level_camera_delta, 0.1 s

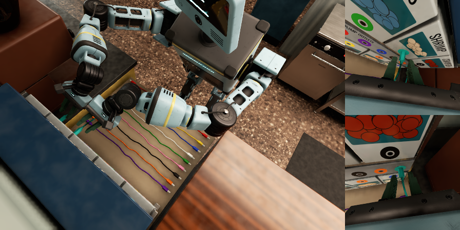R -379 697 346, -59 69 -41, -73 -26 63, 28. L -268 633 262, -78 55 -29, -62 -64 45, 28. Base. Camera 899, 6 89 45, 100 -7 0

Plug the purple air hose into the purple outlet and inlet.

R525482535498510500500 L539483504500492496500 B500500500
